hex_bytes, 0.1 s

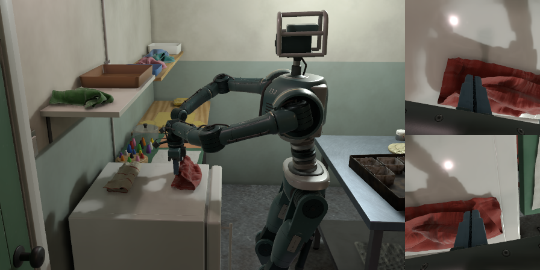R -107 704 1756, 1 100 -6, 4 6 100, 1. L -115 703 1598, 1 100 5, 10 -5 99, 2. Base. Camera 773, 0 32 95, 100 0 0

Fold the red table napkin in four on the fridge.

7BA7F87A97FD7E3802FD67AC8057AE7FB7F17FFFC2800800800
